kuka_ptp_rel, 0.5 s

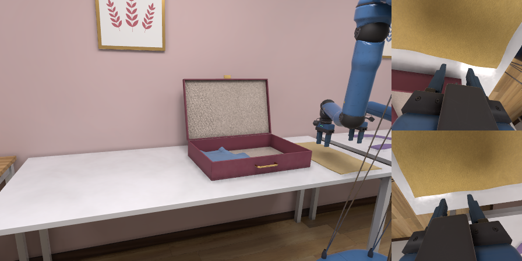R joints -3 -4 103 0 -98 -87, 409 -199 123, 0 0 -100, 100 1 0, 50. L joints -26 1 96 0 -98 -63, 407 52 123, 0 0 -100, -100 -1 0, 51. Torso joints 817. Base. Camera -765 1233 566, 92 -30 -25, -31 -95 2

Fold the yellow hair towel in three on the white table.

R: PTP_REL {A1 -0.01, A2 0.10, A3 0.77, A4 -0.01, A5 -0.89, A6 0.00}
L: PTP_REL {A1 0.05, A2 0.07, A3 0.79, A4 0.02, A5 -0.87, A6 -0.04}
SET_torso({t1 -20.9})
